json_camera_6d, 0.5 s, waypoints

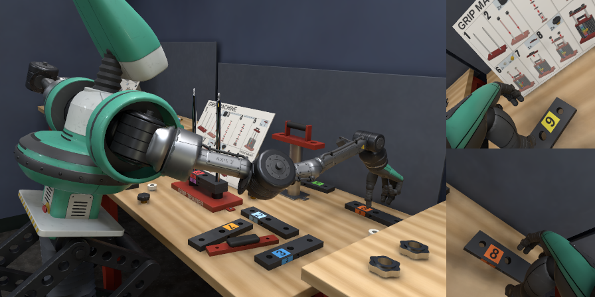R 456 156 1113, -4 97 23, 84 -9 54, 66, tips 15 6 124, 24 87 125, 6 88 125, -10 40 66, -21 39 60. L -247 -8 1550, -2 97 26, -81 13 -57, 64, tips 15 -7 124, 24 -86 125, 6 -87 125, -10 -40 66, -21 -39 59. Base. Camera 483, 2 -97 -25
{"right": {"position": [0.456, 0.156, 1.113], "rotation": [-0.544, -0.217, 0.810, 0.838, -0.094, 0.537], "gripper": 0.066, "thumb": [0.015, 0.006, 0.124], "index": [0.024, 0.087, 0.125], "middle": [0.006, 0.088, 0.125], "ring": [-0.010, 0.040, 0.066], "little": [-0.021, 0.039, 0.060]}, "left": {"position": [-0.247, -0.008, 1.550], "rotation": [0.589, 0.219, -0.778, -0.808, 0.134, -0.574], "gripper": 0.064, "thumb": [0.015, -0.007, 0.124], "index": [0.024, -0.086, 0.125], "middle": [0.006, -0.087, 0.125], "ring": [-0.010, -0.040, 0.066], "little": [-0.021, -0.039, 0.059]}, "base": [0.000, 0.000, 0.000]}

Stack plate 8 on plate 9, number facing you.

{"right": {"position": [0.458, 0.188, 1.138], "rotation": [-0.552, -0.217, 0.805, 0.833, -0.096, 0.545], "gripper": 0.049, "thumb": [0.015, 0.015, 0.124], "index": [0.024, 0.077, 0.125], "middle": [0.006, 0.079, 0.125], "ring": [-0.010, 0.040, 0.067], "little": [-0.022, 0.038, 0.060]}, "left": {"position": [-0.247, -0.007, 1.550], "rotation": [0.589, 0.219, -0.778, -0.808, 0.133, -0.574], "gripper": 0.064, "thumb": [0.015, -0.007, 0.124], "index": [0.024, -0.086, 0.125], "middle": [0.006, -0.086, 0.125], "ring": [-0.010, -0.040, 0.066], "little": [-0.021, -0.039, 0.059]}, "base": [0.000, 0.000, 0.000]}
